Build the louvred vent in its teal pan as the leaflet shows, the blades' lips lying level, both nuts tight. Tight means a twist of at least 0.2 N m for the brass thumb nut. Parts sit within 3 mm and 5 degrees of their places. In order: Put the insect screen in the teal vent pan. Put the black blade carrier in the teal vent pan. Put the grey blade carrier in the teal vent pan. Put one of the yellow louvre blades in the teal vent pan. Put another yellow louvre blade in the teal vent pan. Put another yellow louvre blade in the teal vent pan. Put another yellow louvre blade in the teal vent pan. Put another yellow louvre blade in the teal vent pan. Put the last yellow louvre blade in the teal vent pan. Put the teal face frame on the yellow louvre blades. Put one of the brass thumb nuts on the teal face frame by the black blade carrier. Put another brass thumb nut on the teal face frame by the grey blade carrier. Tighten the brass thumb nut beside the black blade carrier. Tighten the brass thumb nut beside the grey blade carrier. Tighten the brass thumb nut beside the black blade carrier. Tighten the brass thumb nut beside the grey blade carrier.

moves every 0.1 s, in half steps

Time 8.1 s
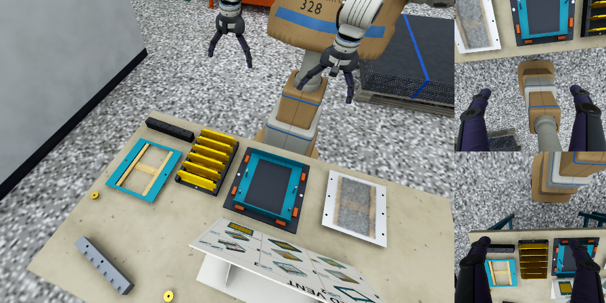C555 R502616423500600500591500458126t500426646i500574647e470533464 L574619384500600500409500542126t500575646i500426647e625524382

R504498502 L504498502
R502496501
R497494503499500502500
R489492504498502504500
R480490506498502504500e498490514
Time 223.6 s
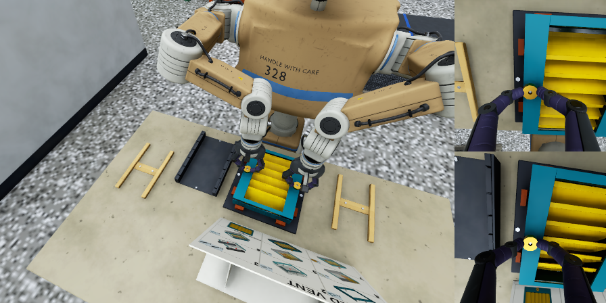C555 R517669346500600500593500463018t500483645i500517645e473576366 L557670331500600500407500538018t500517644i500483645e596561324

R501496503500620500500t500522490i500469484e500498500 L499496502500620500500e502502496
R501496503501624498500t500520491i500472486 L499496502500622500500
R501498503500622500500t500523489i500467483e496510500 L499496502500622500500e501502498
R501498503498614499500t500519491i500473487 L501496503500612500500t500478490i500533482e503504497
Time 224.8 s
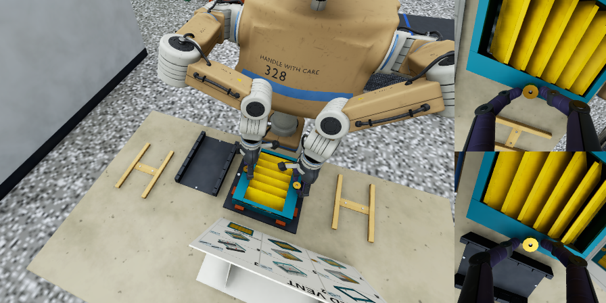C555 R517669346500600500509500400034t500475646i500525646e472579366 L557669331500600500491500600028t500523645i500478646e597561324

R501496503500450500500 L501496503500450500500t500502501i500497501
R501496503500408500500 L501496503500408500500t500502501
R501496503500386500500e505478502 L501498503500386500500
R499496502500382500500 L499498502500382500500t500501500i500499500
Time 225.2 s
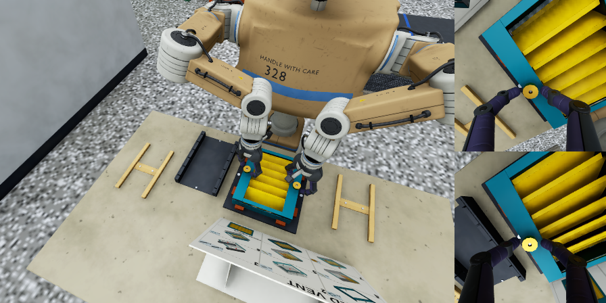C555 R517669346500600500570500428034t500475646i500525647e473576367 L557669331500600500430500572032t500525646i500476647e598564322

R499498502500380500500 L499496502500380500500
R501498503500382500500e510478502 L501496503500382500500
R501496503498380499500 L501496503500380500500
R501496503500378500500 L501498503500378500500e503516493
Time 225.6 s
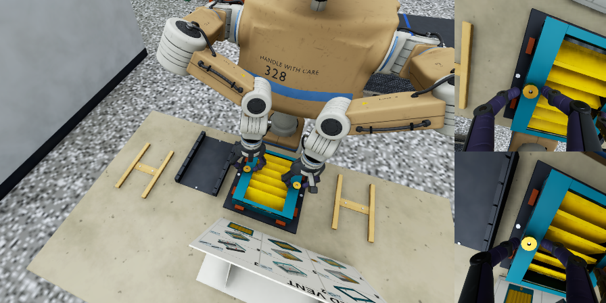C555 R517669346500600500600500509034t500475646i500525647e475571367 L557669331499600500400499491034t500525646i500475647e601568320

R499496502500380500500 L502498501500380500500
R499498502500380500500 L501498503500380500500
R501498503500378500500e515476505 L501498503501378498500
R501498503500380500500 L499498502500380500500
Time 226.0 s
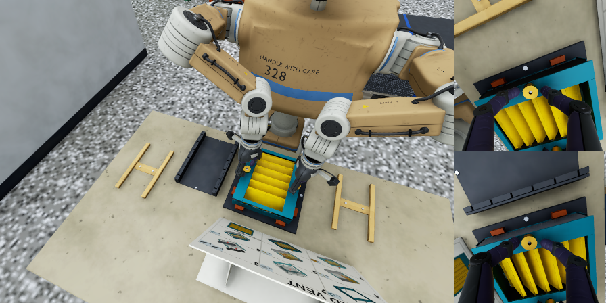C555 R517669346500600500556500583034t500475646i500525647e478567368 L557669331500600500444500417034t500525646i500475647e602572318

R501498503498380499500 L501498503500380500500
R501498503498378499500 L501498503500378500500e499516497
R499498502500380500500 L499498502500380500500
R499498502500380500500t500506500i500494500 L499498502500380500500t500494500i500506500e502510496
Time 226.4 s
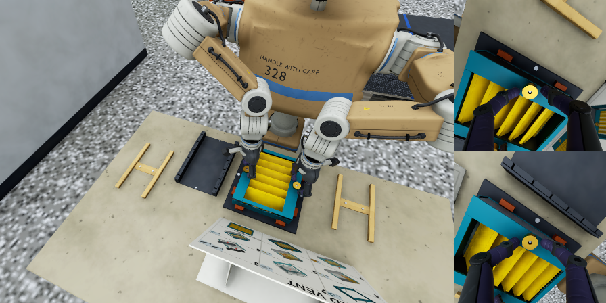C555 R517669346500600500470500595034t500475646i500525647e481562369 L557669331499600500530500405033t500525646i500475647e603576317

R499498502500380500500t500504499i500495499e510492502 L501498503500380500500t500497499i500504499e500506496
R500498504499390502500t500514495i500479493e503500499 L501498503500390500500t500487496i500519494e497494503
R501498503498428499500t500505500i500495500 L501500503500428500500t500495500i500505500
Rt500499501i500500501 L501498503500472500500t500501501i500498501
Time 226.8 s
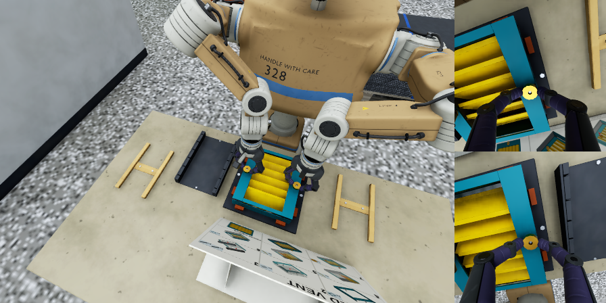C555 R517669346500600500419500558021t500482645i500519646e483561369 L557669331500600499581500442021t500519645i500481646e602575317

Rt500510496i500482493 Lt500492497i500515494
Rt500522489i500465481 Lt500479490i500533483
R499498502500506500500t500529484i500456471 L502498501500506500500t500471484i500542473
R501496503500538500500t500527485i500458473 L502496501500538500500i500541475
